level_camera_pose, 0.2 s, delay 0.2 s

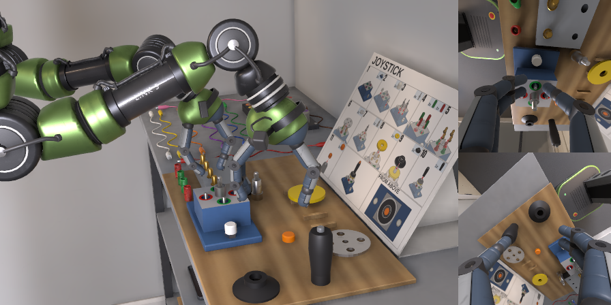R 45 420 866, -7 100 2, -96 -7 29, 76, tips 0 -47 146, 12 46 147, -12 46 147. L -66 486 1147, 10 98 -17, 97 -6 24, 25, tips 0 21 146, 12 -20 146, -12 -20 147. Base. Camera 601, -2 37 93, 100 6 0
R511605467493600502404493529076t500500500i500500500m500500500 L484622537510598483597494524025t500500500i500500500m500500500 B500500500

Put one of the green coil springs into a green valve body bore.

R511605467493600502405493529077 L472628556496600495583507556024t500501500
